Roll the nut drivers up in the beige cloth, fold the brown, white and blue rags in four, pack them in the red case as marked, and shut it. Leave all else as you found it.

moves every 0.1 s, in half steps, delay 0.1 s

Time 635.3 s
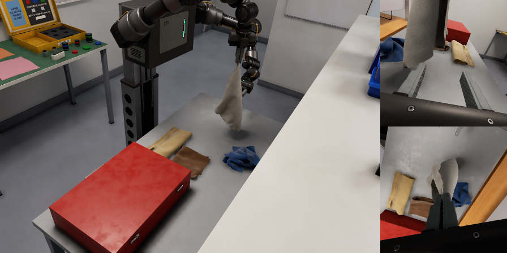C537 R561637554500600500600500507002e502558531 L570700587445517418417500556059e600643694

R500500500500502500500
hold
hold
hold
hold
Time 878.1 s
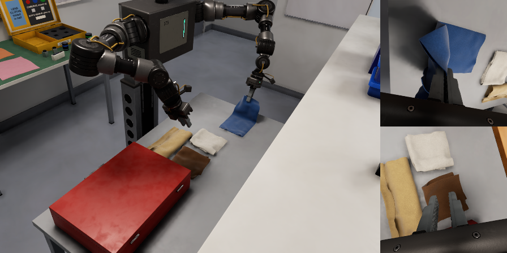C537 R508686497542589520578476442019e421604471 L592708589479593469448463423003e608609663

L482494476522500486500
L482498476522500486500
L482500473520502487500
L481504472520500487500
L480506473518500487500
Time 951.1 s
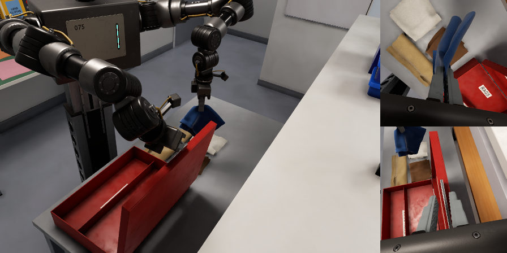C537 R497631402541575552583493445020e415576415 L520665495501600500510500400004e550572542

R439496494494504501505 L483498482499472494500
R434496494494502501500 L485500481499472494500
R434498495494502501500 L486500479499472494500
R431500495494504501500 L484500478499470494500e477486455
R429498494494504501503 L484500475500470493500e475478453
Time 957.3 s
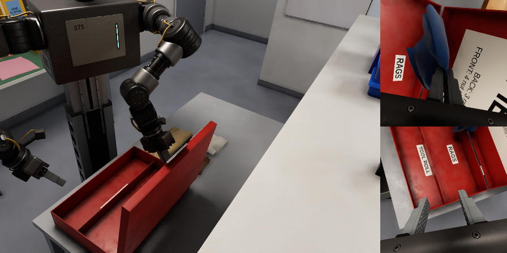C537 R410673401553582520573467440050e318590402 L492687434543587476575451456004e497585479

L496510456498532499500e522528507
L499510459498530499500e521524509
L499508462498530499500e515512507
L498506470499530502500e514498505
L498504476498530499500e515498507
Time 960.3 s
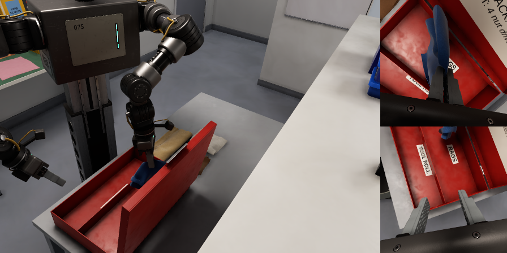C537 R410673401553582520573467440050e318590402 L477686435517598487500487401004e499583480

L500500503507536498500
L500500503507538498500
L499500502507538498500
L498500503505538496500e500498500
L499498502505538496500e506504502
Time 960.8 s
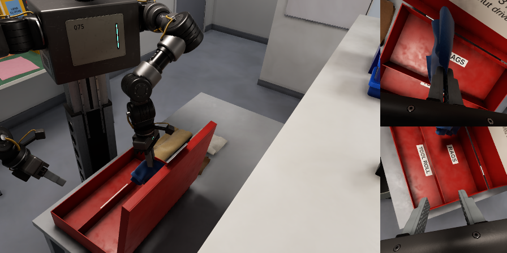C537 R410673401553582520573467440050e318590402 L476686435515598489468494406004e499581480

L500498503507536498500
L500500503507536498500
L500500503507538498500
L499500502507538498500
L499500502506538499500e506502502
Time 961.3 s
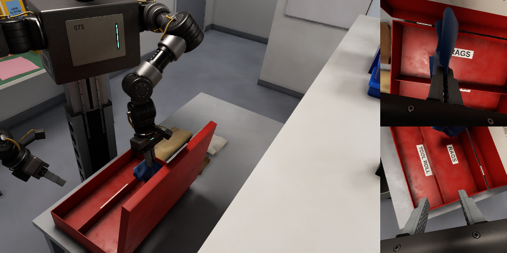C537 R411673401553582520573467440050e318590402 L476686436514598489438500421004e499581480

L499500502504536498500e509510502
L500500503505536496500
L500500503507538498500
L499498502507538498500
L499498502507538498500
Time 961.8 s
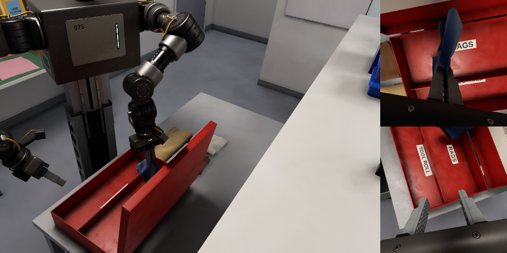C537 R411673401553582520573468440050e318590402 L476686436513599490418505443004e499581481

L499500502507538498500e500500500
L500500503507538498500e509512502
L502500504504536498500
L503500502504536498500
L500500503507538498500
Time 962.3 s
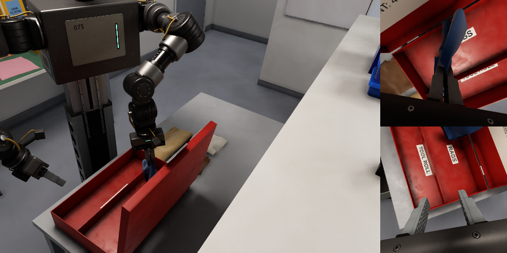C537 R410673401553582520573468440050e318590402 L476686437511599491403509476004e500581481

L500500500505538496500e494496498
L503500500502538494500e504506501
L507502498500536493500
L510502497499538494500
L511504496498538493500e508502503
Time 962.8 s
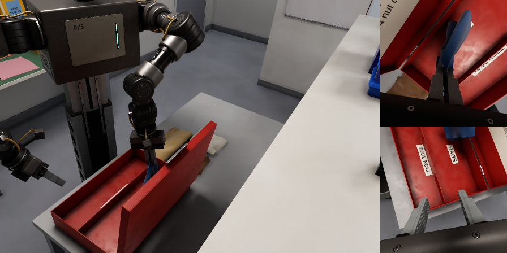C537 R410673401553582520573467440050e318590402 L477686436513599491401514509004e500581481

L512504497498538493500e514508505
L512506497500538493500e514508505
L514504495500536493500e516514505
L515506494499538494500e518514506
L515508494499538494500e515508507
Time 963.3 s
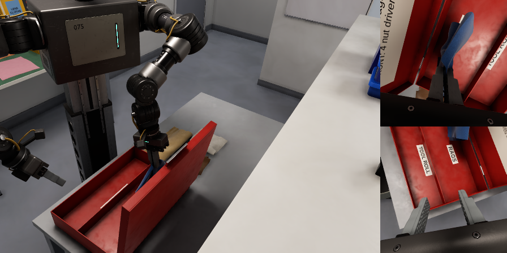C537 R410673401553582520573467440050e318589402 L480687435515598485411520541004e503583482

L516506492499538494500e509502504
L515504494500536493500e509500504
L513504493500538493500e515508507
L510506493499538494500e517510508
L511506496499536494500e512504507
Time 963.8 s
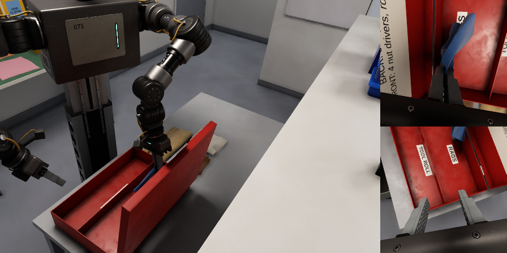C537 R410673401553582520573467440050e318589402 L484689433514597480431524568004e506585483

L511504496499538494500e511500506
L508502496499538494500e511498506
L505502496499536494500e511502506
L503502500501522496500
hold
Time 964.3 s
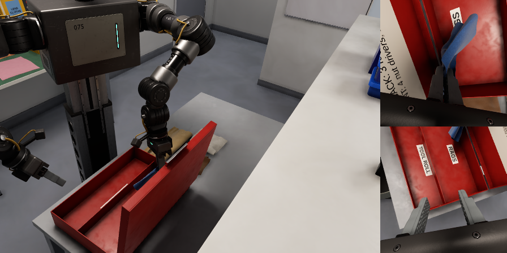C537 R410673401553582520573467440050e318590402 L486690432512596476455527585004e509585485

L500500500500502500500
hold
hold
hold
hold
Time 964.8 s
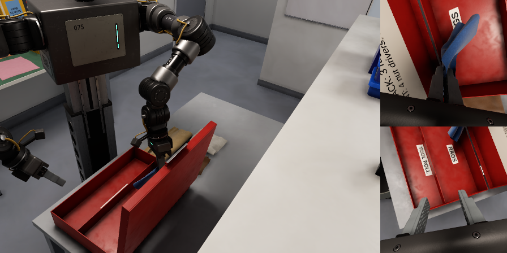C537 R410673401553582520573467440050e318590402 L486690432512596476458527587004e509585485

hold
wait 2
L502504491497500498500
L506512482494500498500
L505518476492500497500e501534496
L507520475492500497500e506540499
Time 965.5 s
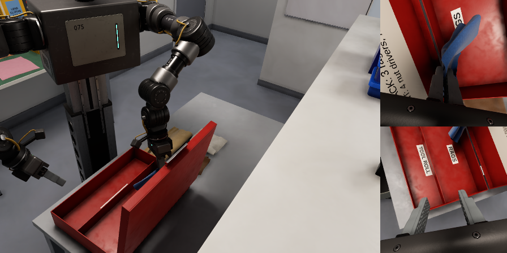C537 R410673401553582520573467440050e318590402 L486691430513596474458529586004e509586485

L506520479492500497500e504534501
L504518485494500498500e502524501
L500516497494504498500
R499500502 L495514506497506498500
L493512515497508498500
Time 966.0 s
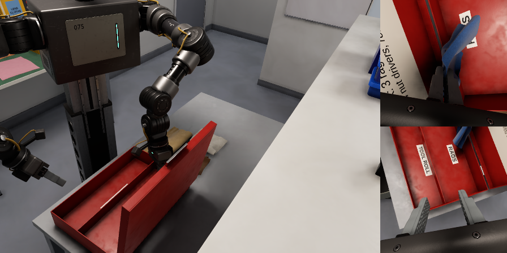C537 R410673401553582520573468440050e318590402 L487696426515594469460535585004e510594485

L493510520498508499500
L492508524497506500500
L492506524497506500500
L492504527496506499500
L491504528497508498500
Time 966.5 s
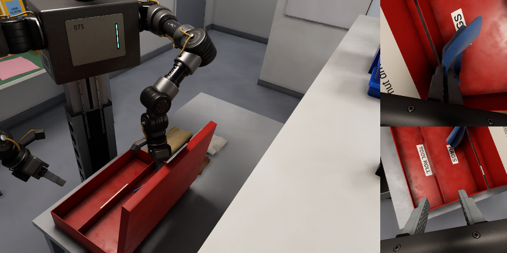C537 R410673401553582520573467440050e318590402 L485699431514593466465537586004e512595486

L491504531498508499500
L491506531498506499500
L494508531497506500500
L494510531497506500500
L494512531497508498500e519520512
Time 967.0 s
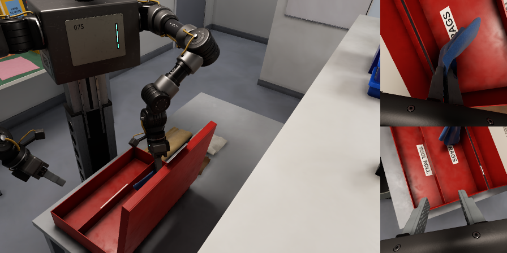C537 R410673401553582520573467440050e318590402 L483700438513592462470540587004e515596488

L495516529497508498500e522532517
L495518529496506499500e521528516
L498518529497506500500e516520515
L497520530498506499500e514520511
L497524530498506499500
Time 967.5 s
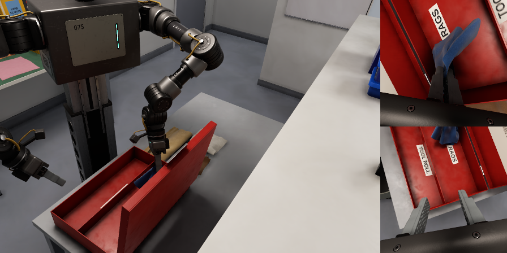C537 R410673401553582520573467440050e318590402 L482704446511591459476542587004e520601492

L497526530498506499500e518536519
L498524529e523544525
L500520523497504500500
L501518518497504500500
L500510510498504499500
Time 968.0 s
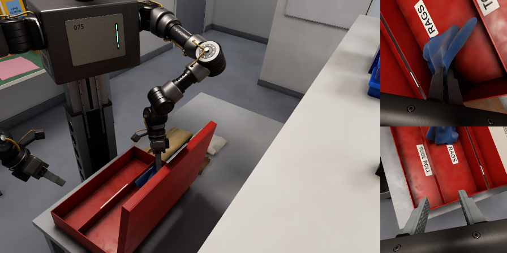C537 R410673401553582520573468440050e318590402 L482710453510590458480544588004e525610497

hold
hold
hold
hold
hold
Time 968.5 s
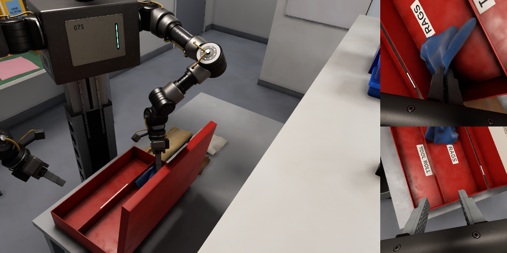C537 R410673401553582520573467440050e318590402 L481712454509590457482544588004e525611497

hold
L502498501
hold
hold
hold
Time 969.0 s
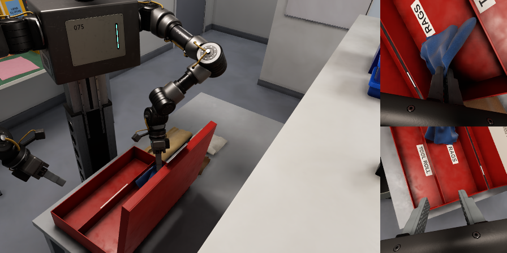C537 R410673401553582520573467440050e318590402 L482711454509590457482544588004e525611498

L501508506502500501500
L499516512504502501500
L497524518504502501500
L497526520504502501500
L497528520506502502500e506530515
L498526519506502502500e513536523
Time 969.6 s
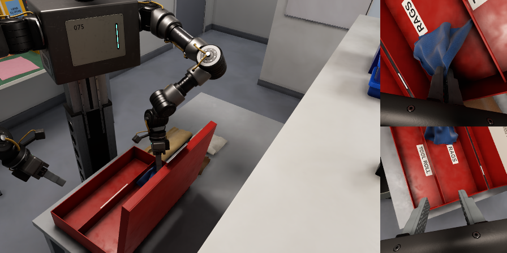C537 R410673401553582520573467440050e318590402 L481716457508591459482541589004e526614498

L499526517506502502500e507532518
L499524514509502502500e501522508
L500522513509502502500e496512502
L500522513509502502500e496508499
L499522512509502502500e494510498
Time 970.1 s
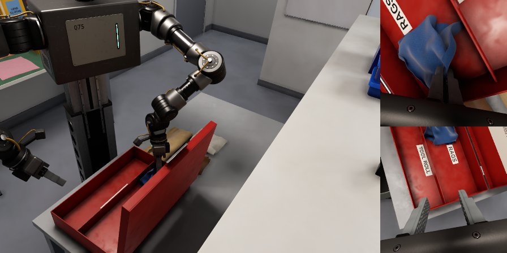C537 R411673401553582520573468440050e318590402 L481721461506593465483536592004e527620502

L500522510510502503500
L500522510509500502500
L500524510509500502500
L498522509507500500500
L498516506507500500500
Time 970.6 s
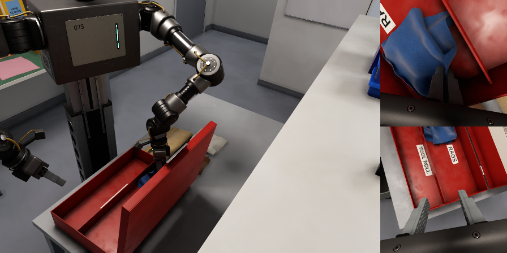C537 R410673401553582520573467440050e318590402 L481727463504596472483528594004e525623501

L499510504
hold
hold
hold
L500500500500500500510
L500500500502500501504
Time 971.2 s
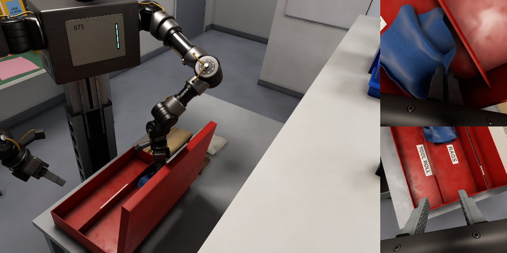C537 R410673401553582520573467440050e318590402 L481730464504597476483525595004e524625501

L500500500502502501503
L500498503
L499498504501500498504
L499498504
L498498503
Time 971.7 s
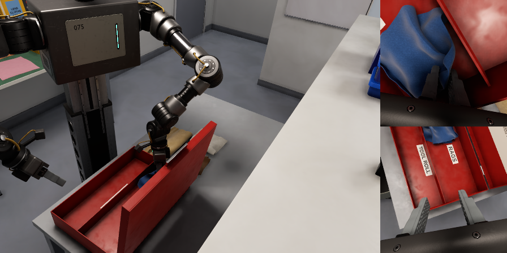C537 R410673401553582520573468440050e318590402 L481730465504597476483524596017e524624501

L497498508
L496496509
L493492512
L491488516
L488484519497502500500
